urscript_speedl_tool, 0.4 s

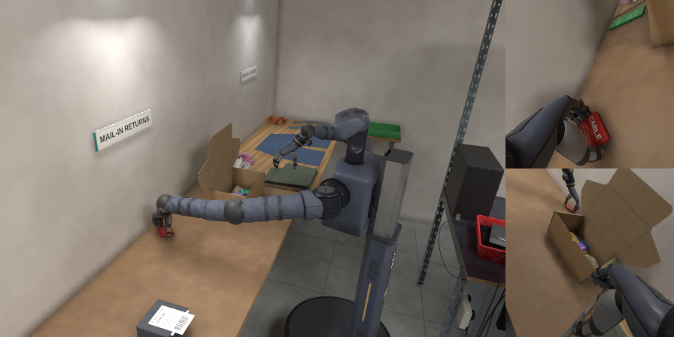R 196 779 1763, -1 100 0, -99 -1 -13, 80, tips 15 -1 124, 21 94 125, 3 94 125, -13 95 122, -28 96 107. L -356 922 1369, 0 100 1, 42 1 -91, 55, tips 16 -12 124, 21 -82 125, 4 -82 125, -13 -82 122, -27 -78 109. Base. Camera 1742, 1 41 91, 100 -3 0

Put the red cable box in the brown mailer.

speedl(in_tool([0.000, 0.000, 0.000, 0.00, 0.00, 0.00]), a=5) # right
rq_move(42) # right
set_thumb([0.000, 0.000, 0.000]) # right
set_index([0.000, 0.000, 0.000]) # right
set_middle([0.000, 0.000, 0.000]) # right
set_ring([0.000, 0.000, 0.000]) # right
set_little([0.000, 0.000, 0.000]) # right
speedl(in_tool([0.026, 0.034, -0.081, 0.00, 0.00, -0.02]), a=5) # left
rq_move(147) # left
set_thumb([0.000, 0.000, 0.000]) # left
set_index([0.000, 0.000, 0.000]) # left
set_middle([0.000, 0.000, 0.000]) # left
set_ring([0.000, 0.000, 0.000]) # left
set_little([0.000, 0.000, 0.000]) # left
set_base([0.000, 0.000, 0.000])
